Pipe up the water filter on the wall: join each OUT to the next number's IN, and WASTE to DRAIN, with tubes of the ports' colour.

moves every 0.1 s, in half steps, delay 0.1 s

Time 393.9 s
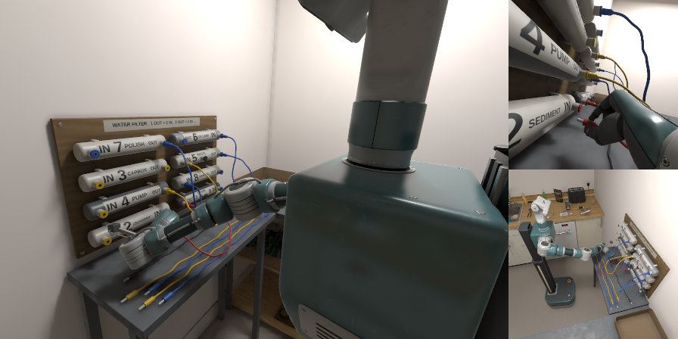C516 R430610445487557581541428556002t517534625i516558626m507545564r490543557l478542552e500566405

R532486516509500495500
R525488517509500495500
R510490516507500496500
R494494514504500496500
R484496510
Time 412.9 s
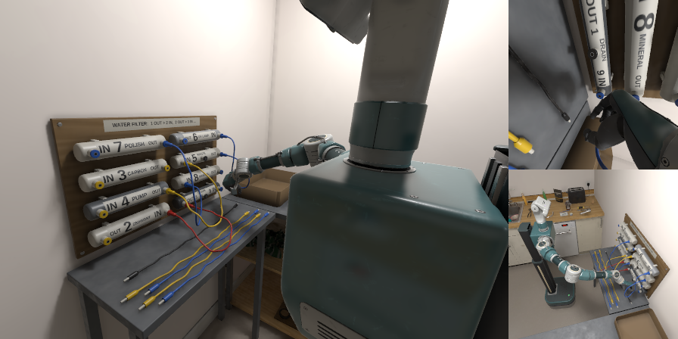C516 R484607519530574560409503541012t515528624i515565625m506544574r490540566l479539560e558537440

R497534520504494499500
R498518507
hold
hold
R501498496
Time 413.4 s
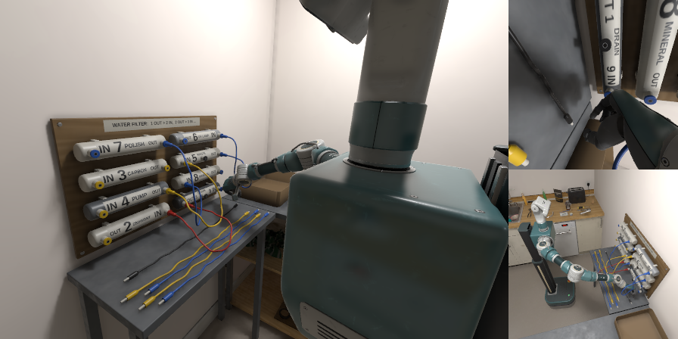C516 R484613524528572563407503538012t515528624i515565625m506544574r490540566l479539560e553542439

hold
hold
R500506494
R501520496
R501534499501500501500
R501542499503500503500
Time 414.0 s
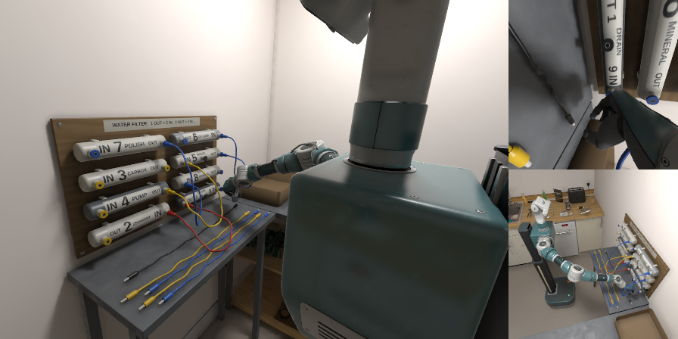C516 R484615524529572563408503538012t515528624i515565625m506544574r490540566l479539560e552544439

R501542496503500503500e483528494
R500538494e482524493
R501528496501500501500e483520494
R501522496
R501512496
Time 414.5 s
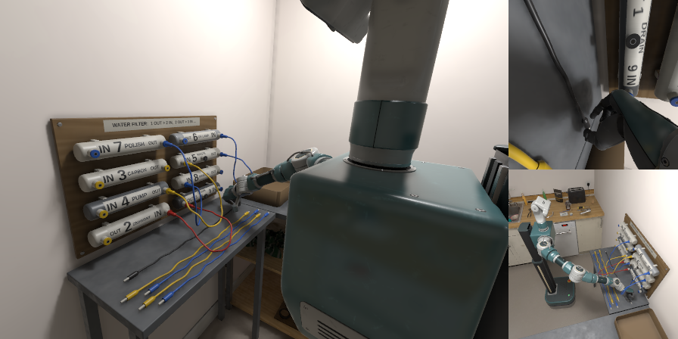C516 R484626524527572564408501538012t515528624i515565625m506544574r490540566l479539560e548550437

R501504496
hold
hold
Rt500503500i500497500
Rt500505500i500495500
Ri501495500
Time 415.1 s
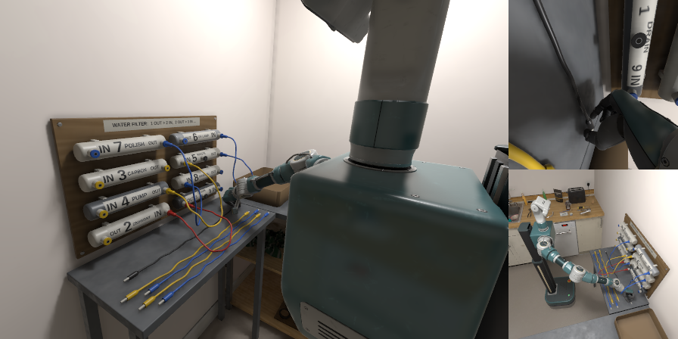C516 R484627524527572564407501538010t515529624i515565626m506544574r490540566l479539560e548551437

Rt500504500i501494500
Rt500504500i501493500
Rt500504500i501493499
Rt500504500i501491499
Rt500503499i501493498
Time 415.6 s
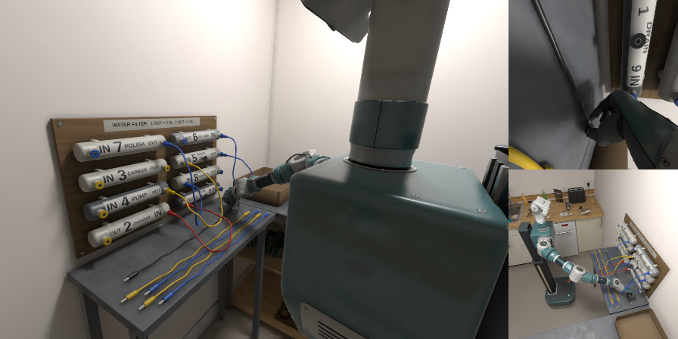C516 R484627524527572564407500538003t515534625i515560627m506544574r490540566l479539560e548551437

Rt501507498i502489497m500500499r500500498l500500498
Rt502511496i503486495m500500497r500500497
Rt502512496l501500497
Rt501513496i502485495m500500497r500500497
Rt501512496i502485495m500500497r500500497l501501497
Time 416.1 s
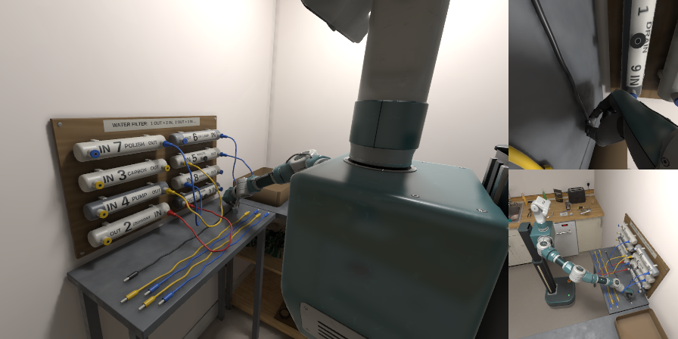C516 R484627524527572564407500538001t515535624i516559626m506544571r490540563l479539557e548551437

Rm500500497r500500497
Rm500500497r500500497l500500498
Rm500500497r500500497l500500498
hold
Rm500500497r500501498l500501498
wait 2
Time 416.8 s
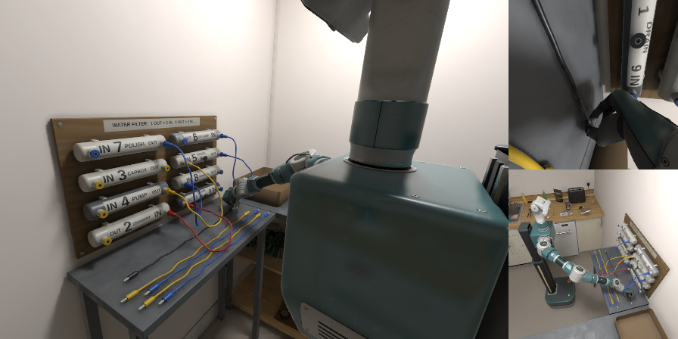C516 R484627524527572564407500538001t515535624i516559626m506544565r490541558l479540552e548551437

Rm500501498r499501499l500501499
R503500497t501511497i502486496
R503498497
R504494496t502510497i502487496r500501499
hold
Rt501508498i501491497r500501499
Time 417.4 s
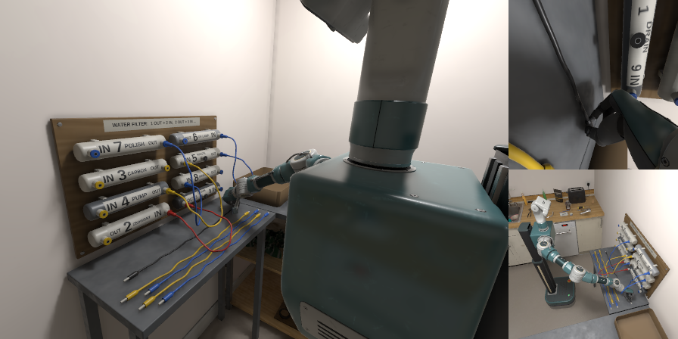C516 R484627524527572564407501538002t515534624i516558627m506545563r490542556l478542551e548551437

Rt501505499i501494498m500499502r500500501l500500501
Rm500499503r500500502l501499502
Rt501507498m500499504r500499503l501499503
hold
R500490494t501511497i502490497
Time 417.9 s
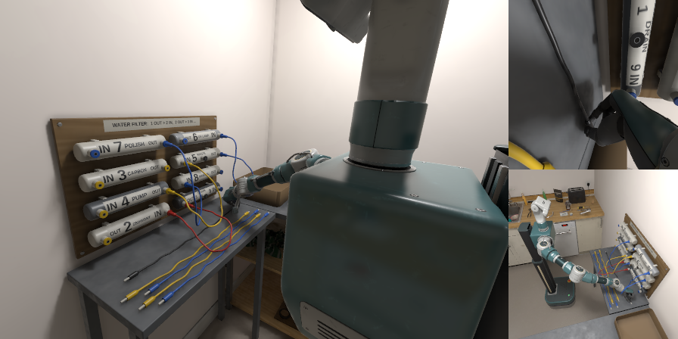C516 R484626524527572564408501538002t516534625i516558626m507544567r490541559l479541554e549550438

R500476494t501514495i502486495m500500499r500501499l500500499
R499462493500498497500t501515495m500501498r500501498l500501498
R495452489499492496500m500500497
R483452480497484494500m500500497r500501498l500501498
R471462473496476490500
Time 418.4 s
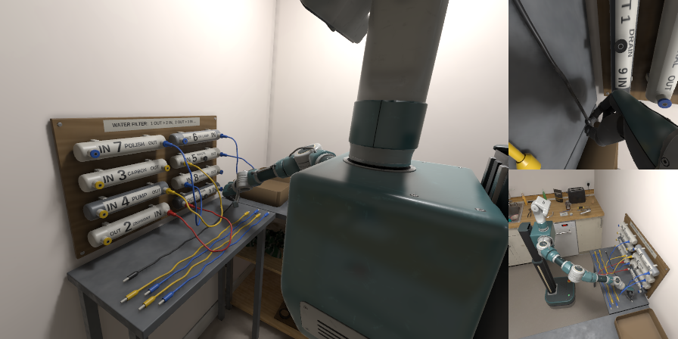C516 R483618523526572565406503534001t515535624i516558626m507544565r490542558l478541552e551546438

R461472465495470486500
R458478462496468484500
R463480461496468484500
R467482463496466484500
R472486466497464483500
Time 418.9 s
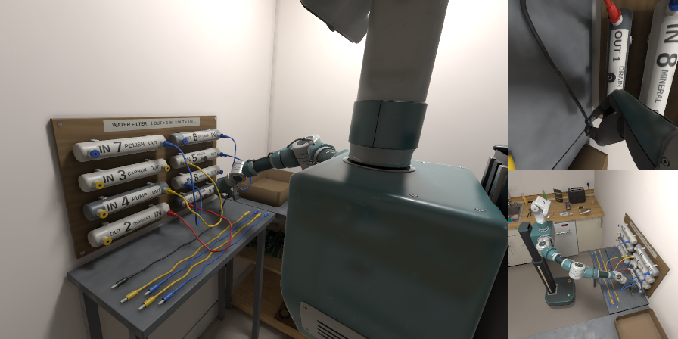C516 R471612515516572568402518504001t515535624i516558626m507544563r490543556l478542551e548538439

R477486467499464484500
R482486470500464486500e497500500
R491486473502464487500
R495486474500464489500
R500488477500464489500
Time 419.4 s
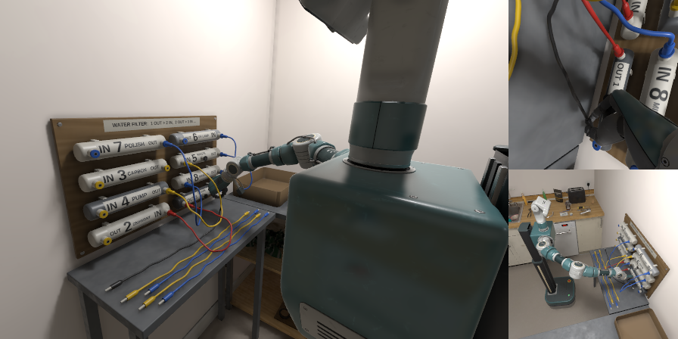C516 R466609509503571571408530475001t515535624i516558626m507544563r490543556l478542551e549537439

R505490479503464489500
R506490477504464490500
R506490475503464492500
R506492475502464493500
R505494470503462494500
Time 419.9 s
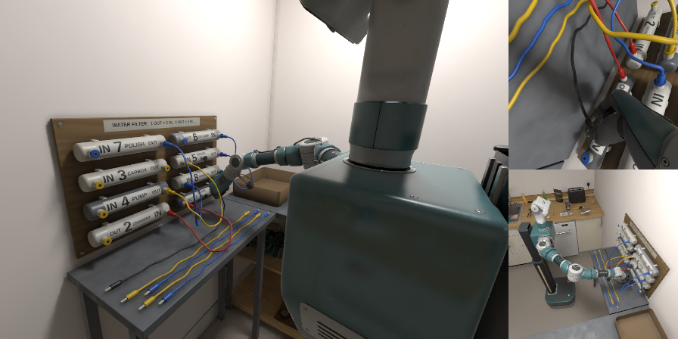C516 R467606503484570570426538445001t515535624i516558626m507544563r490543556l478542551e554540439

R503496466503462494500e511506500
R499496467501464496500e504502499
R495496472501466496500
R490500481501470496500
R485500490501476496500
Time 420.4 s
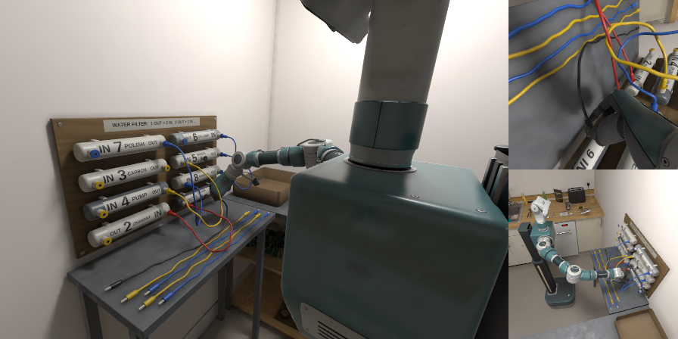C516 R466606496467570563447542426001t515535624i516558626m507544563r490543556l478542551e556541439

R480500500501482496500
R479498507503486497500
R481498507
R493496501501498499500
R500498497
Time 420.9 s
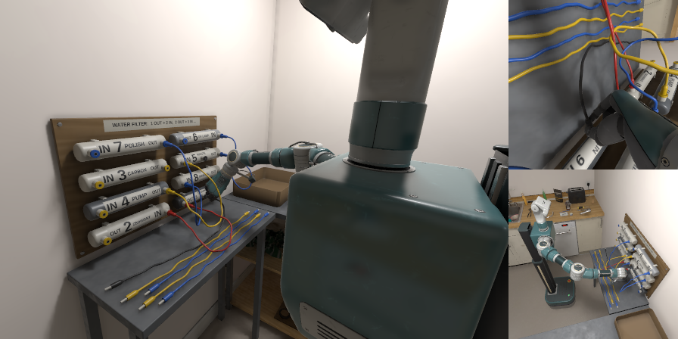C516 R460606497461570560458544421001t516535624i516558626m507544563r490543556l478542551e548543438

hold
hold
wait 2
Rt500513496i503485495m500501499r500500499
R501496496501498501500
R500496497503496503500
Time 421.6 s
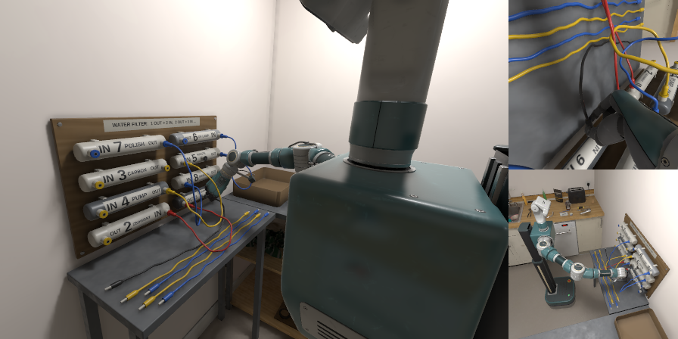C516 R460606497461570560458544421002t515535624i516558626m507545563r490543556l478542551e548543438

R497496500503494503500
R494498500503496503500
R493498498501498501500
R496498499
R496496499
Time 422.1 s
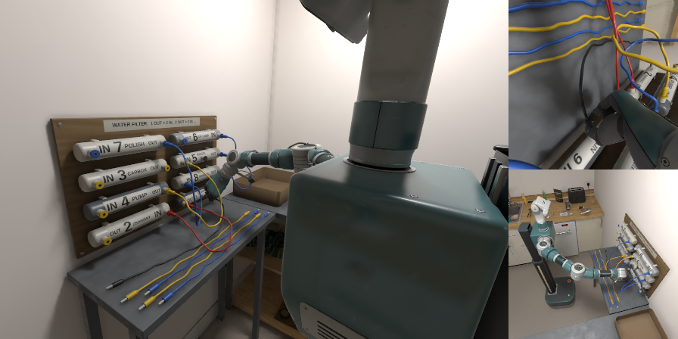C516 R459606498458568560460545420002t515535624i517558627m507545562r490543556l478542551e547544438

R494496500
R493498501
R496498499
hold
hold
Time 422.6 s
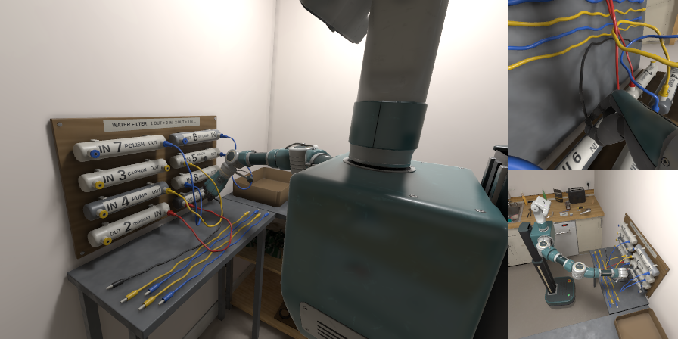C516 R458606499458568560460545420002t516535624i517558627m507545562r490543556l478542551e544545437

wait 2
Rt501515495i502483494
R499498496t501517494i502482493
R497498497
R496498499
R493498498t501519493i503480492
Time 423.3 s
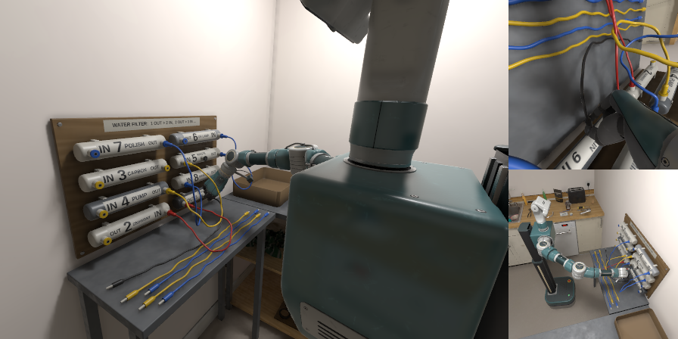C516 R457606499458568560460545420002t516535624i516558626m507545562r490543556l478542551e544545437

R492498500t502522491i504477490
R490498498t502526489i505474488
R490498498t502528488i506470486
R490498498t502531485i506468483
R487498498t502534483i507465481
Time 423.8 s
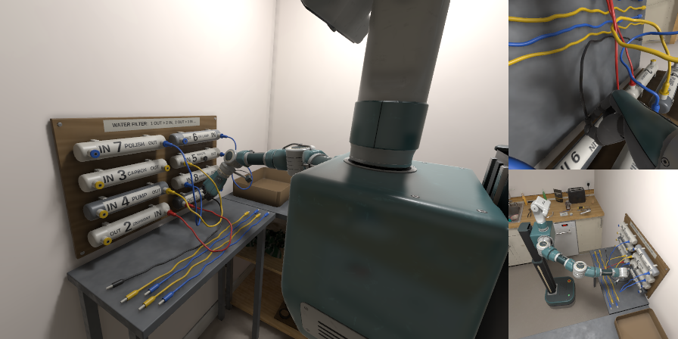C516 R456606499458568560460545420001t517536624i516558626m507545562r490543556l478542551e541545437

R486498500
R484498501
R484498501
R483500503
hold
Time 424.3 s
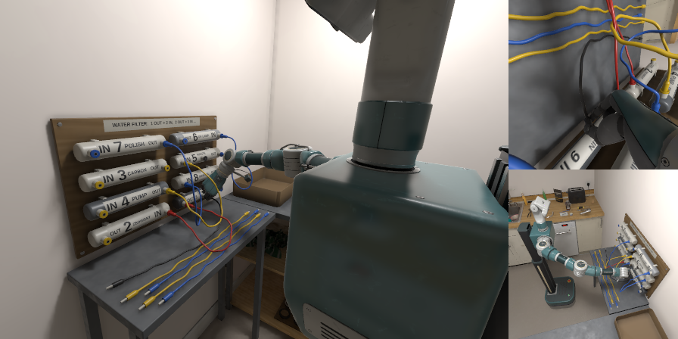C516 R455606500458569559460545420000t518536624i516557626m507545562r490543556l478542551e538546436

Ri507464480
hold
hold
R494498497t500518493i503481492
R503498494t500501500i499500500
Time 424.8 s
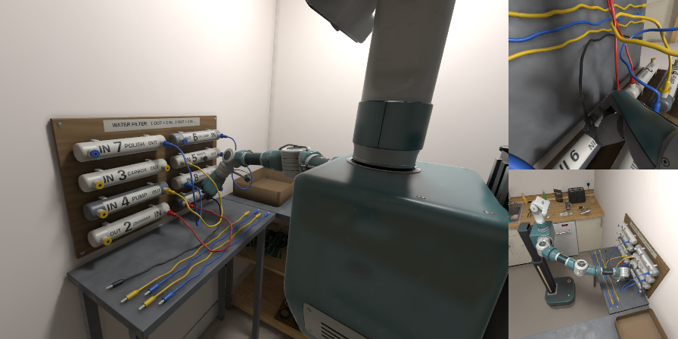C516 R455606500458569559460545420000t518536624i516557626m507545562r490543556l478542551e537546435

R509500492t500499500i500501500
R517502489t500499500i500502500
R531506484t500500499
R540508481t501500499i500503500e552494511
R529504484t500498499i499504499m500499504r500500503l500499503
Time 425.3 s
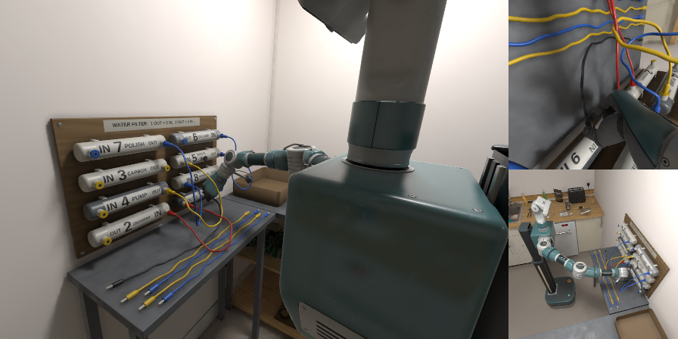C516 R457607499458568560460545420006t517532625i516559626m507545562r490543556l478542551e544546438

Rt498498500r500499504
Rm500499508r500498507l501498506
Rm500500504l500499503
Rt499501500i500498500m499500507r500499506l501499505
R503496497t499504500i500496500
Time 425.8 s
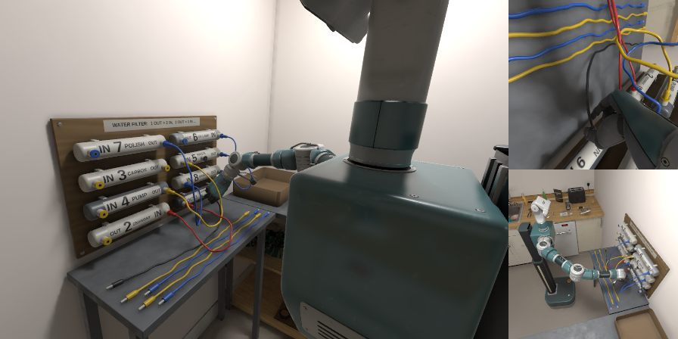C516 R461608497458568560460545420008t516531624i515563625m507544569r490541562l478540556e550544438

Ri500495500
Ri500495500
Rt500503500i501495500
Rt500503500i501495500
Rt500503500i501495500
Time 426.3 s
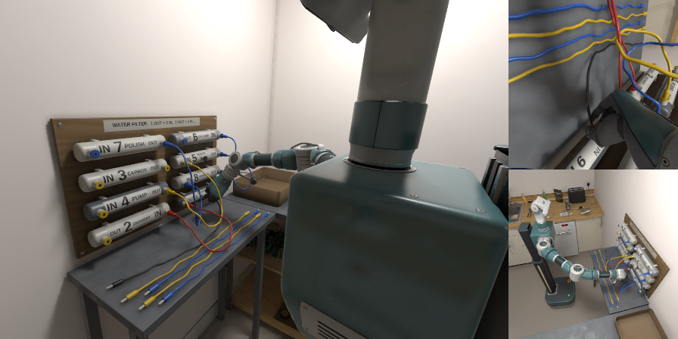C516 R461608497458568560460545420001t515535624i516557626m506544574r490541566l479539559e550544438

Rt500503500i501494499
Rt500504500i501494499
Rt500505500i501494498
Rt500506500i500498499
Rt500506498i501492498
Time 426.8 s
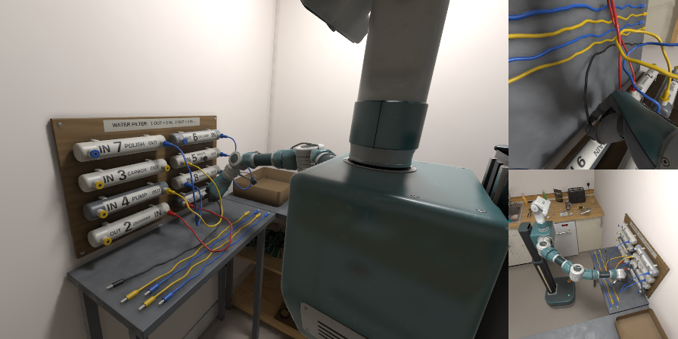C516 R461608497458568560460545420000t516537625i517554626m506544574r490541566l479539559e550544438

Rt501516494i503480493m501499498r500500498l500500498
Rt502527488i505470486m501500497r500500497
Rt503531485i506469484m500500497l501500497
R499498499t503531486i506471485m500500497r500500497
R496498499m500500497r500500497l501500498
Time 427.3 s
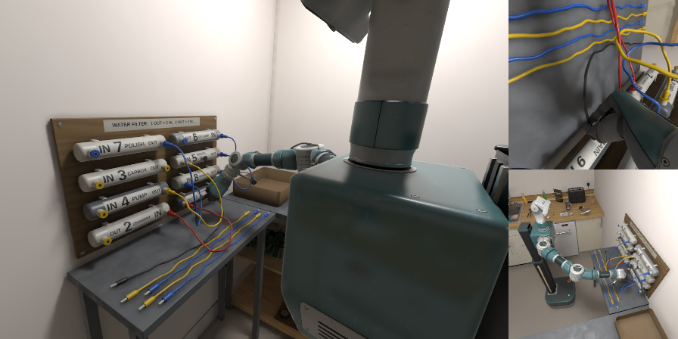C516 R461608497458568560460545420000t516537625i517551625m506544571r490541564l479539557e550544438

R493498498m500500497l500500498
R492498497m500500497r500500497l500500498
R492498497m500500497l500500498
Rm500500497r499500497l500501498
Rm500500497l500501498
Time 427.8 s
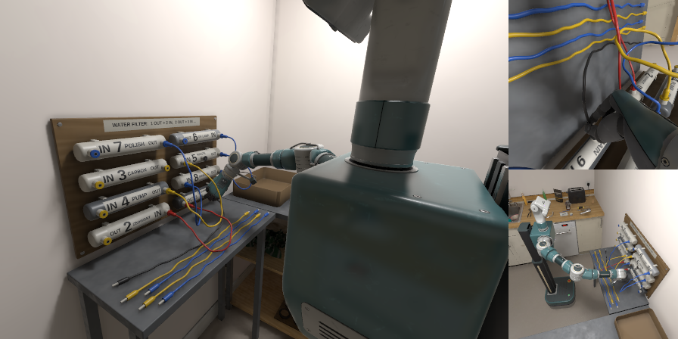C516 R461608497458568560460545420000t516537625i517550625m506544567r491540560l479539554e549545438

Rr500501498
Rm500501498l500501499
R489498497r500501499l500501499
R485500495r499501499
R483500497l500501499
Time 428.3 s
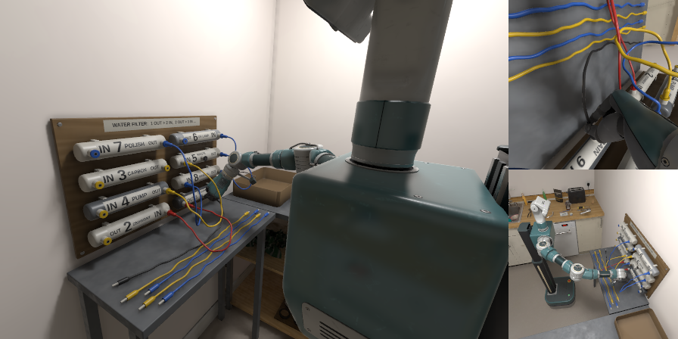C516 R461608497458568560460545420000t516537625i517550625m506545563r490541557l478541551e548545438

R479498498r500501499
R479498498r500502499
R480500500
R480498500
hold
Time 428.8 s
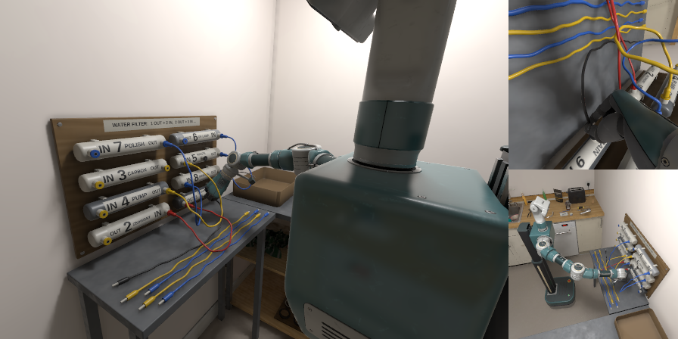C516 R460608497459569560460545420000t517537625i517550625m506545563r490543556l478542551e546545438

hold
R480498497
hold
R477498497
R475500497
R473500498
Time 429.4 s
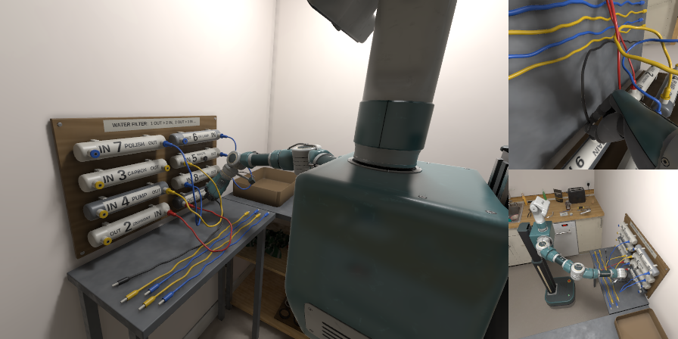C516 R460608497459569560460545420000t517537625i517550625m506545563r490543556l478542551e546545438

R473502501
hold
R476500501
R476500501t501531486
R477498500i506471484
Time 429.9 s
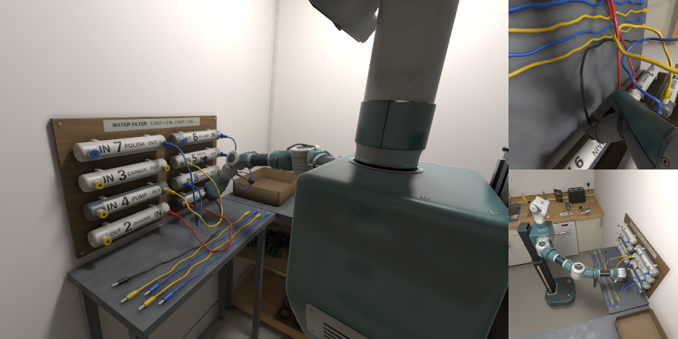C516 R459608497459569560460545420000t518536625i517551625m506545563r490543556l478542551e544545437

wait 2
R477496500
hold
R475496500
R473496498
R472498499
R472500502
R472498502
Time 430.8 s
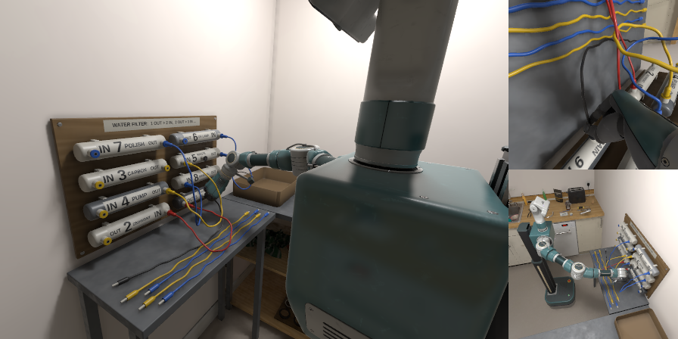C516 R459608498459569560460545420000t519537625i517551625m506545563r490543556l478542551e544545437

R473498504
hold
R473498501
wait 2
R473494501
R473492501
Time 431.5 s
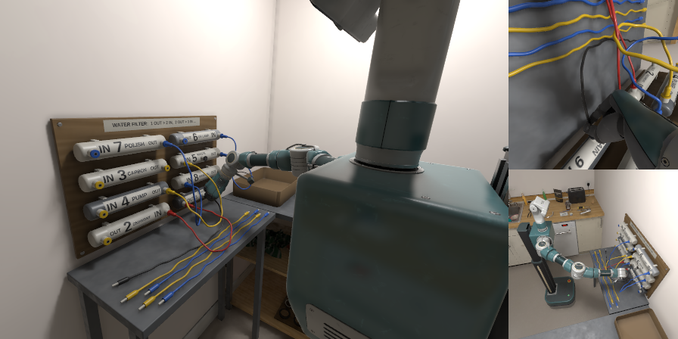C516 R459608498459569560460545420000t519537625i517551625m506545563r490543556l478542551e543546437

R470492501
R467494501
R467496504
hold
R469496505
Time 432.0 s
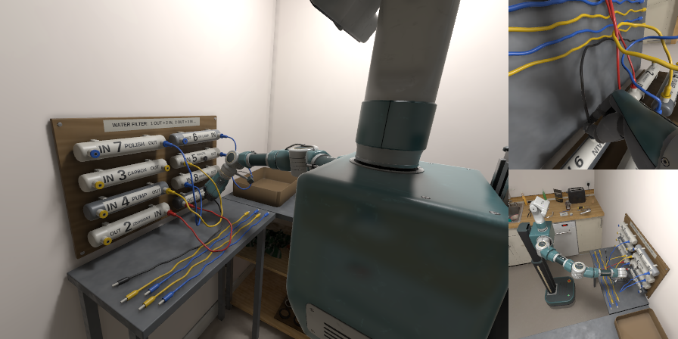C516 R458608498459569560460545420000t521538625i517551625m506545563r490543556l478542551e543546437

hold
R470494504
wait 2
R470492504
R470490504
R469490505
R467492504
R466494505
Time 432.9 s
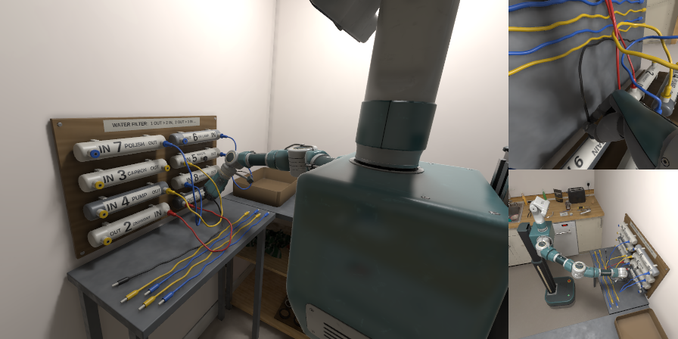C516 R458608498460570559460545420000t522539624i517550625m506545563r490543556l478542551e542546437

R465494506
R466494508
R466492508
hold
hold
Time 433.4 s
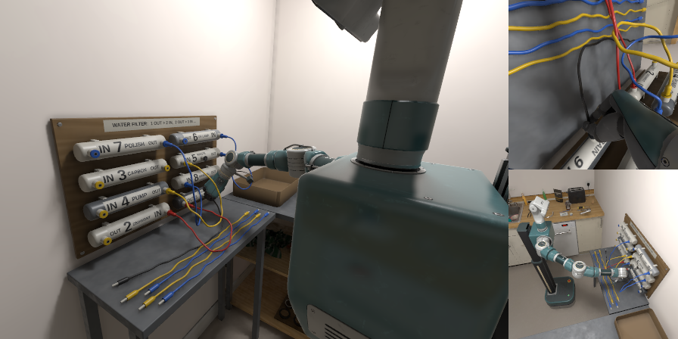C516 R458608498460570559460545420000t523539624i517550625m506545563r490543556l478542551e540546436

R467492506
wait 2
R486494503t497528487i505472485
R503498497t495520492i503481491m500499502r500499502l500499501
R506498497t493504498i500498498m500499506r500498505l501498505
R506498494t492493500i498511500m500497508r500496507l501498506
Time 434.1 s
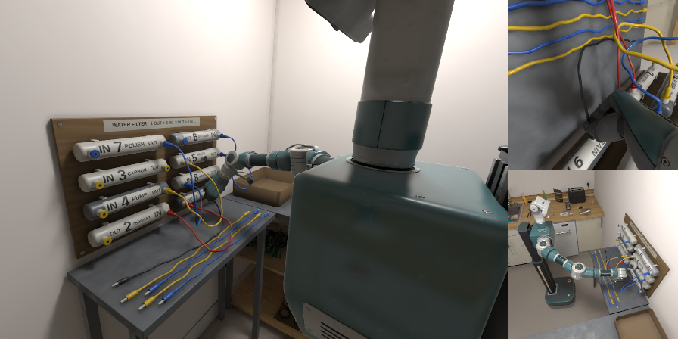C516 R458608498458569560460545420000t523539624i517550625m506544564r490543557l478542551e544546437

R510498493t491491500i498512500m500499508r500498507l501498507e514496503
R514498492t490490501i498512500m500500503e517496503
R513496493t493494500i499505500m500500502r500501503e511500503
Rt499499500m500501502r500500502l500500501e503502500
Rt502501500i500499500r500500501
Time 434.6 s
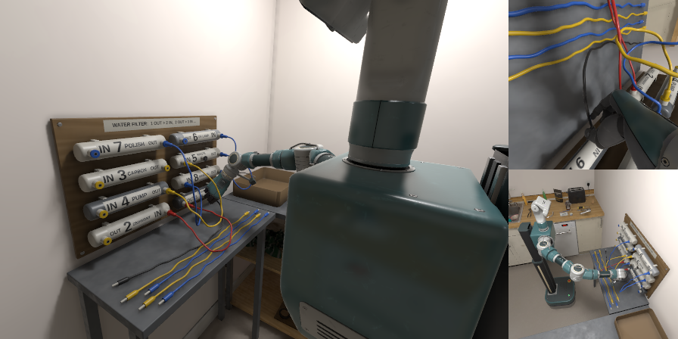C516 R461608497457568560460545420009t513529624i515563625m506543573r490540565l479539559e549545438

hold
Rt501501500
hold
Rt500505500i500496500
hold
Rt500505500i500496500
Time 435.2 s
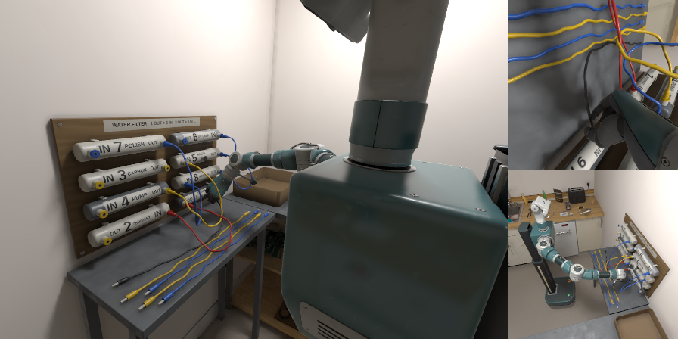C516 R461608497458568560460545420004t515533624i515561625m506544574r490540566l479539560e550544438

Rt500505500i500496500
Rt500504500i500496500
Rt500505500i500496500
Rt500505500i500496500
Rt500506500i501495500
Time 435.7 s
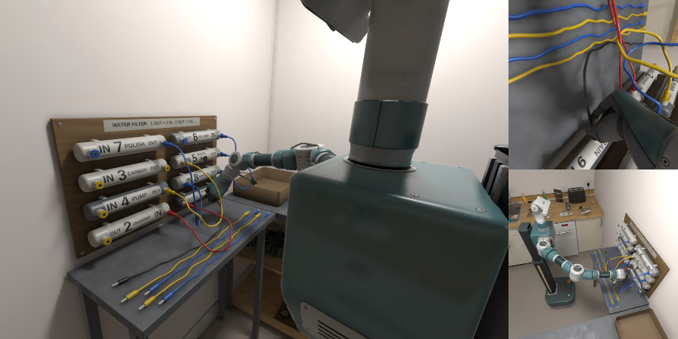C516 R461608497458568560460545420000t515538625i516556626m506544574r490540566l479539560e550544438

Rt500508499i501494499
Rt501505499i501496499
Rt501516494i502485494m500500499r500500499l500500499
Rt503526489i505474489m500500497r500500497l501500497
Rt503532484i506469484
Rt503532485i506470485m500500497r500500497l501501497
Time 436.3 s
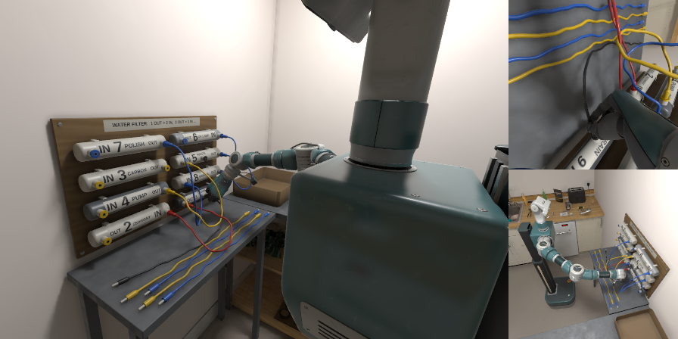C516 R462608497458568560460545420000t516540625i516553626m506544572r490540564l479539557e550544438

R499498496m500500497r500500497l501500497
R497496497m500500497l500500498
R494496497m500500497r500500497l500500498
R490496498m500500497l500500498
R490498498m500500497r500501497l500501498
